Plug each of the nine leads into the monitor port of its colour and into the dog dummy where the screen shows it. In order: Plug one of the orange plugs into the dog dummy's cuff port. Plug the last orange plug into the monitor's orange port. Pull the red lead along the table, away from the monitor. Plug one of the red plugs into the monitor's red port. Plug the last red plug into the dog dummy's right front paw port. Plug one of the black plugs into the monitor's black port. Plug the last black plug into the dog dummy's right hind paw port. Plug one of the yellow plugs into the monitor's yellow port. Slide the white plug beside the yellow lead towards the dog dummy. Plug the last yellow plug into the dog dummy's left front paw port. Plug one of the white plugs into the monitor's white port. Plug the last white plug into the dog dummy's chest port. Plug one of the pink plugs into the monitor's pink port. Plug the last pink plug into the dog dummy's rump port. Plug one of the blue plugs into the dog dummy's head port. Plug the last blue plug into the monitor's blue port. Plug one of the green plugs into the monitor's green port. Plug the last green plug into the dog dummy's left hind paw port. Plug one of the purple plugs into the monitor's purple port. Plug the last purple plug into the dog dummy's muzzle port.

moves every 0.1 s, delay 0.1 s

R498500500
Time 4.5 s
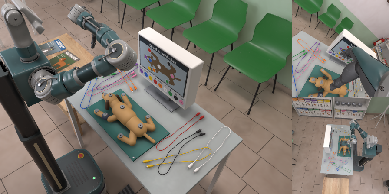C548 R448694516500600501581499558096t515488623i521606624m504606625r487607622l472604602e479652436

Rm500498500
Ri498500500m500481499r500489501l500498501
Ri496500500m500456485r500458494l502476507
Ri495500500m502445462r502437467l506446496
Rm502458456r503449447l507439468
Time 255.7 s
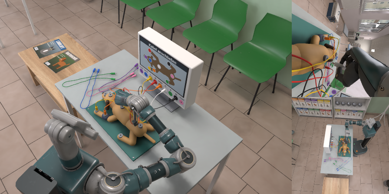C548 R472762481507560580400500508003t518534606i518558608m506545563r490543556l478542551e543757384

R494508503503498500500
hold
R498500499
hold
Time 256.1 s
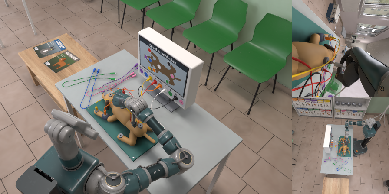C548 R470764483505557582400500506003t518534606i518558608m506545563r490543556l478542551e542759384

hold
hold
R497502499505500499500
R495504498509500498500
R494505498511500498500
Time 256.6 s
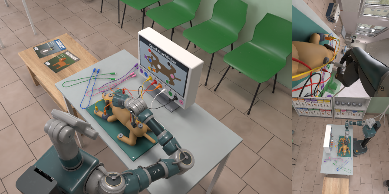C548 R470765482505552585400500506003t518534606i518558608m506545563r490543556l478542551e542761383

R494505498511500498500
R495506499507500499500
R497507500
R500504503
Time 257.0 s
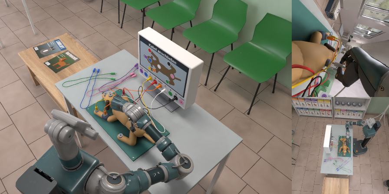C548 R468767482506543590400501506003t518534606i518558608m506545563r490543556l478542551e542766381

R504502506
R506500508
R507500508
R507500508
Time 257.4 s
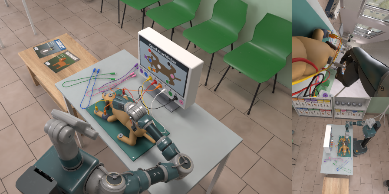C548 R471767485506543590400501506003t518534606i518558608m506545563r490543556l478542551e542765381

R506500506e502495500
R503501504e502496500
R499500500
R495497495
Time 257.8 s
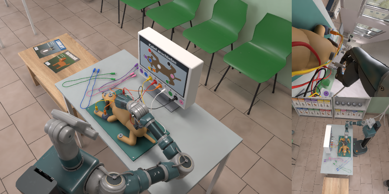C548 R473768487506543590400501506003t518534606i518558608m506545563r490543556l478542551e542764381

R493494491
R491494489
R491495489
R493497492
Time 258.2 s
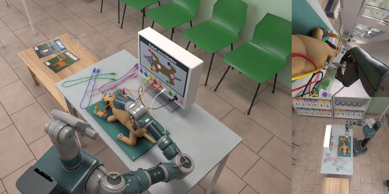C548 R471766484506543590400501506003t518534606i518558608m506545563r490543556l478542551e542764381

hold
hold
hold
R499503499
R500506497
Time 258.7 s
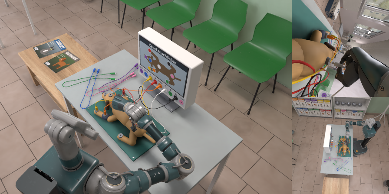C548 R470766482506543590400501506003t518534606i518558608m506545563r490543556l478542551e542765380

R500507497
R499506499
R499506500
R500506500500500501500
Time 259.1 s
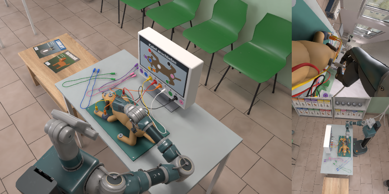C548 R470768482506543590400501506002t518534606i518558608m506545563r490543556l478542551e542766379

Rt501507497i502492495
Rt501508497i502490494
Rt501510496i502489493
Rt501511495i502488493
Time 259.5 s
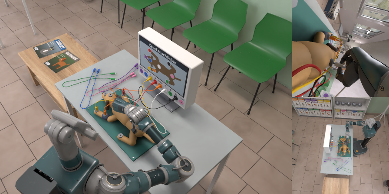C548 R470769482505542590400500506002t517534606i518557607m506545563r490543556l478542551e542767378

Rt502515492i503485490
R500504500t504523486i505478484l500500501
R501505500t504524485i502476480
R501506499t505525485i504475480
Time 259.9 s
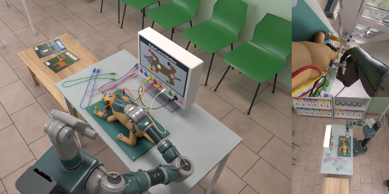C548 R470769482505542590400500506001t516536605i519557607m506545563r490543556l478542551e542767378

R500508499t506525484i506475480
R501511500
R501512500
R501512500
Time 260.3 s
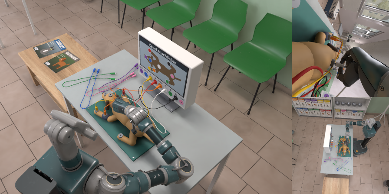C548 R470771482505542591400500506000t515536605i518558607m506545563r490543556l478542551e542768378

hold
hold
R501509500e502498497
R502510500
hold
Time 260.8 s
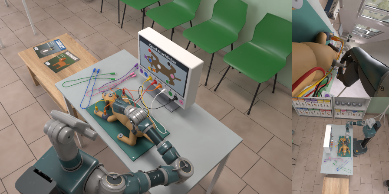C548 R470771482505542591400499506000t515536605i518558607m506545563r490543556l478542551e543767378

hold
R501504500t505521487i505478485l500500499
R500499500t505519489i505480487
R500497500t504517490i504481488
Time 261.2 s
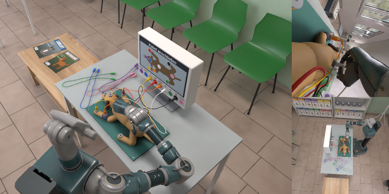C548 R470771482505542591400499506000t515536605i518558607m506545563r490543556l478542551e543767378

R500496500t503513493i503486492
Rt500505498i501495498
R499498499t499500500i500500499
Rt499499500i500501500
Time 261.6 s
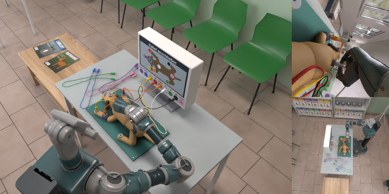C548 R471770482505543590400500506002t517535606i518559608m506545563r490543556l478542550e543767378

Rt499498499i500501499
Rt499498500i500501499
R499499500t499494501i499505499m500499502r500499502l500500501
Rt500493501i499507500m500499505l501497503
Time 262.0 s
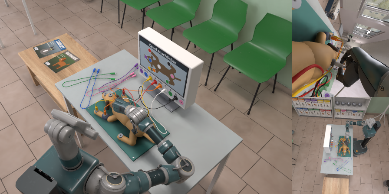C548 R471770482506543590400500506005t516533606i518561608m506545563r490543556l478542550e543767378

Rt501496500m500498507r500498506l500499504
Ri500502500m500499507r500499504l501498504
Rt501500500m500500506l501500506
Rt501500500r500500502
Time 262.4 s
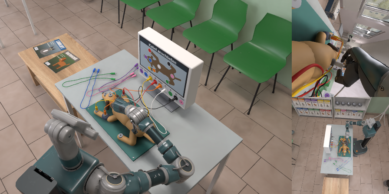C548 R471770482506543590400500506013t516528606i517567608m506543571r490541561l478539555e543767378

Rr500500502
Rm500500501r500500502
R498499499r500500502
R496492491r500500502
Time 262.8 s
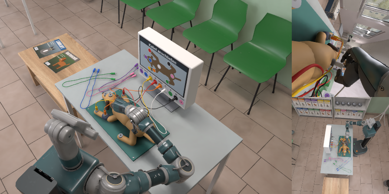C548 R471770482505543590400500506013t517527606i518567607m506544574r490541564l479539559e543767378

R493482482
R488469474r500499501
R483460471r500499501e505483503
R479456472e503477510
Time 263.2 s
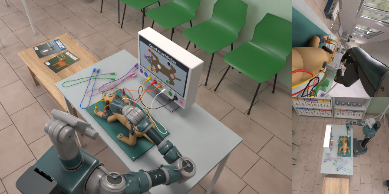C548 R468761474505543590400500506013t517527606i518567607m506543574r490541565l479540559e544765377

R477455475
R476454477
R475454478
R475454479e493466523
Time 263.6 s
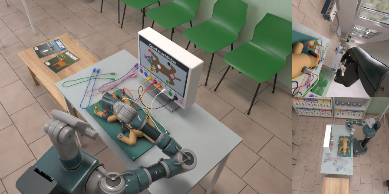C548 R457740462505543590400500506013t517527606i518567607m506543574r490540566l479540559e543753385

R475454479e492461522
R477456481
R480462484
R485470489
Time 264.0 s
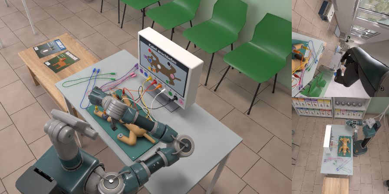C548 R449724455505543590400500506013t517527606i518567607m506543574r490540566l479540559e540741392

R490477492
R494486496
hold
hold
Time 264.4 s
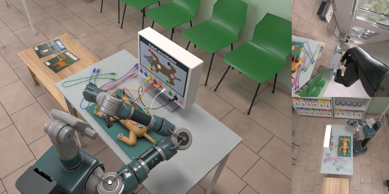C548 R446716452505543590400500506013t517527606i518567607m506543574r490540566l479540559e537732397

hold
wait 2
B501503499
B502509498
R498500500 B504516497
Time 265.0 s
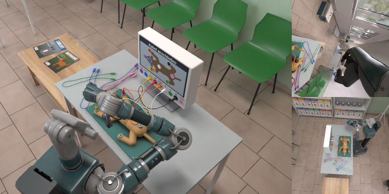C548 R446716453505543590400500506013t517527606i518567607m506543574r490540566l479540559e536732397

B505523495
B507530493
B508537492
B510543491
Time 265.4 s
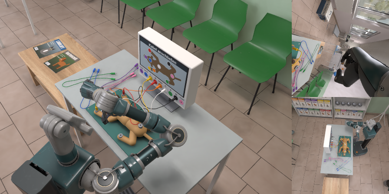C548 R441716458506543590400500507013t517527606i518567607m506543574r490540566l479540559e531732402

B511548490
B513553488
B514557487
B515561486
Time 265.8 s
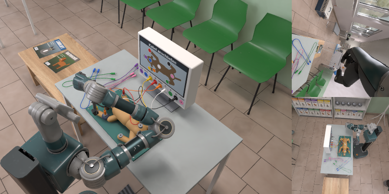C548 R428716474509543590401500510013t517527606i518567607m506543574r490540566l479540559e514732416

B515565486
B516569485
B517571484
B518573484
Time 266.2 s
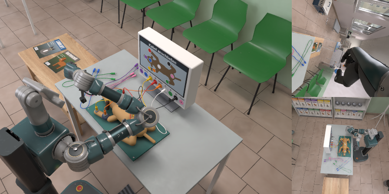C548 R413716493513543589401500515013t517527606i518567607m506543574r490540566l479540559e496732432

B518574484
B518574483
B518573483
B517573484
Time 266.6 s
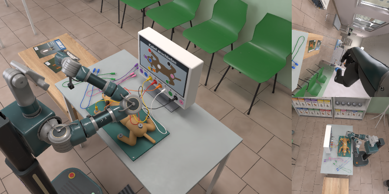C548 R399716513517543589402500519013t517527606i518567607m506543574r490540566l479540559e482732446

B517571484
B516569484
B516566485
B515563486
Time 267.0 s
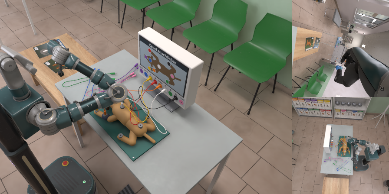C548 R383716538522543588403500524013t517527606i518567607m506543574r490540566l479540559e461732469

B514559487
B513554488
B512549490
B510544491
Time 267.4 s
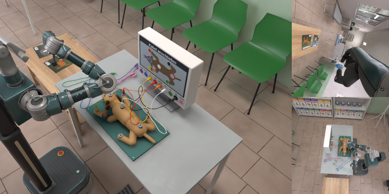C548 R374716555524543587404500527013t517527606i518567607m506543574r490540566l479540559e451732481

B509538492
B507531493
B506524494
B504518496
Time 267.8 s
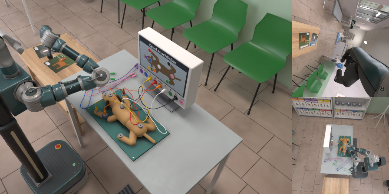C548 R366716569527543586404500530013t517527606i518567607m506543574r490540566l479540559e441732494

B502511497
hold
hold
hold
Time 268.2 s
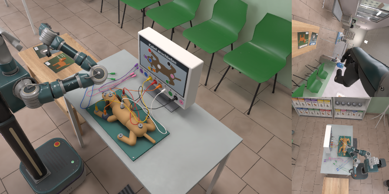C548 R364716572527543586405500530013t517527606i518567607m506543574r490540566l479540559e439732495

hold
hold
hold
hold
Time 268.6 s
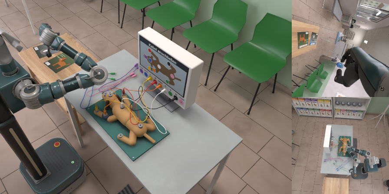C548 R365716572527543586405500530013t517527606i518567607m506543574r490540566l479540559e439732495

hold
R504505506498500495500
R510512514497500490500
R516518520495500486500
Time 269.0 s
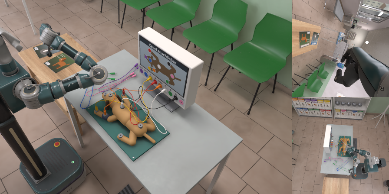C548 R367718575530543585405507530013t517527606i518567607m506543574r490540566l479540559e439732496

R519522522493500483500
R521524522492499482500
R521525521492498482500
R522526520492497482500
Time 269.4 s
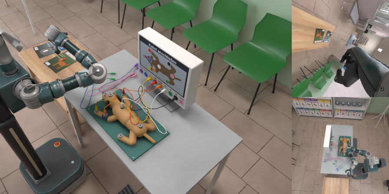C548 R376728584540543581410533527013t517527606i518567607m506543574r490540566l479540559e438730497

R522525518491497482500
R522525516491496482500
R522525514490496483500
R523526513490495483500e498495503
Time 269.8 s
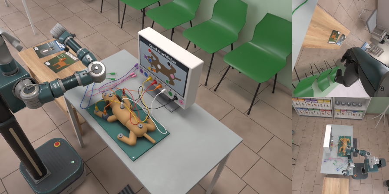C548 R385737590546542579418555518013t517527606i518567607m506543574r490540566l479540559e437730499

R523525512490495484500
R524525510489494484500
R524525509488494485500
R524524507488494485500
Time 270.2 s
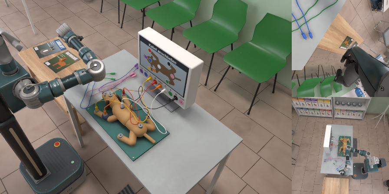C548 R396748595550543576433574502013t517527606i518567607m506543574r490540566l479540559e436728500

R524524506488493486500
R525524504488493486500
R525523503487493487500
R525522501486492487500
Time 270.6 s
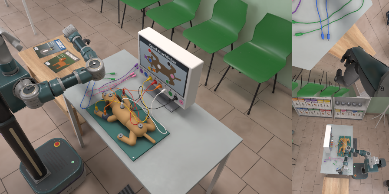C548 R407758597551545573450585483013t517527606i518567607m506543574r490540566l479540559e435728502

R526522500486492488500
R527522499486492489500
R527521498486492489500
R527519496485492490500
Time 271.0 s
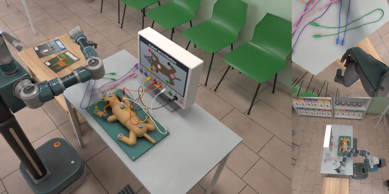C548 R420769597551552569470586458013t517527606i518567607m506543574r490540566l479540559e434728504

R527518495485492490500
R528517494484492491500
R528517492484492492500
R528515491483492492500
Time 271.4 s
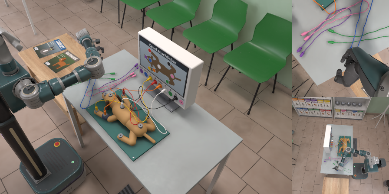C548 R430776595550559563485578439013t517527606i518567607m506543574r490540566l479540559e433728506

R529514489483492493500
R529513488483492494500
R529512487483492495500
R529510486482492495500
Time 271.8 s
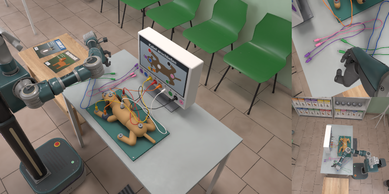C548 R445783589549570552502559419013t517527606i518567607m506543574r490540566l479540559e432728507

R529508485482493495500
R529506483482493496500
R529504481481493497500
R530502480481494498500
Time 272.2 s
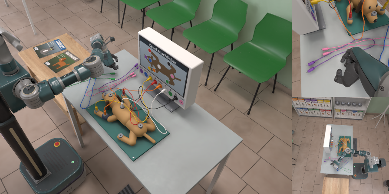C548 R457787582548579538514536408013t517527606i518567607m506543574r490540566l479540559e431728508

R529501480481494499500
R528499479481495500500
R527499479482495500500
R522505482485496500500
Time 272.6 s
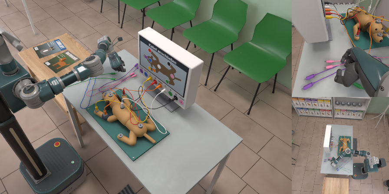C548 R468787574546586522521513403013t517527606i518567607m506543574r490540566l479540559e431728509

R515512486489498500500
R507518492494499500500
R501520497
R498513499
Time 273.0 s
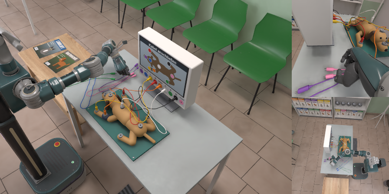C548 R474794569545588511524500403013t517527606i518567607m506543574r490540566l479540559e430732511

R498505500
R499499500500500500500
hold
hold
R504502500t500498500i500501500
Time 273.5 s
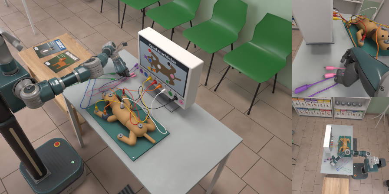C548 R474796569545588511524500403013t517527606i518567607m506543574r490540566l479540559e430733511

R511505500500501500500
R517509500
R518510501500501500500
R511511500
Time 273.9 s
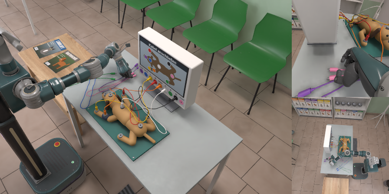C548 R481799569545589511523500403015t517526606i518568608m506543574r490540566l479540559e428737513

R503510500
R499508499
R499505499
R499502495
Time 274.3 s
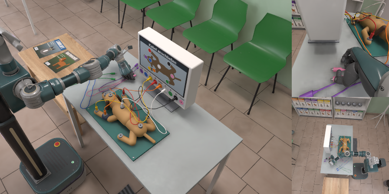C548 R482802569545589511523500403015t517526606i518568608m506543574r490540566l479540559e427739514

R500502491
R501501488
R501501488
R501501488
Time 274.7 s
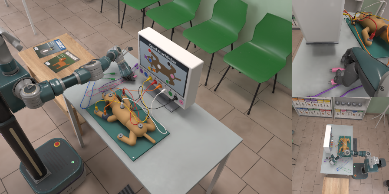C548 R483803566545588511523500403015t518525606i518568608m506543574r490540566l479540559e429738511

R501501489
R500502495t498500500
R498503501t498500501
R497506503
